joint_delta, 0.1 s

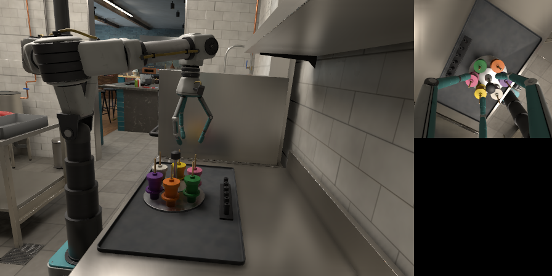R joints 87 52 -77 94 -92 100 40, 529 -231 235, 1 0 -100, -100 -2 -1, 69, tips 0 -41 199, 36 20 199, -35 20 199. Torso joints 453. Base. Camera 639 -1026 462, -6 96 -26, 100 8 6

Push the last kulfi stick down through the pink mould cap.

R522542515508520533470501t500500500i500500500m500500500 B500500500
